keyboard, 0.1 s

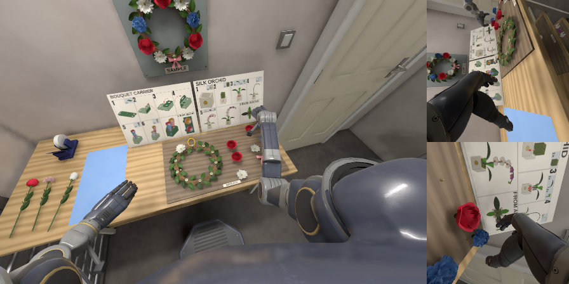R 289 621 601, 58 74 33, -50 0 87, 74, tips 15 2 124, 24 91 125, 6 91 125, -10 41 66, -21 39 60. L -356 574 134, -40 73 56, -75 9 -66, 96, tips 15 12 123, 21 -106 124, 4 -106 125, -13 -107 122, -28 -104 102. Base. Head -15 55. Camera 709, 0 82 57, 100 0 0

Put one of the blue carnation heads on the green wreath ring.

R> d1 f1 w1 x6 thumb 0 5 0 index 0 -5 0 middle 0 -4 0
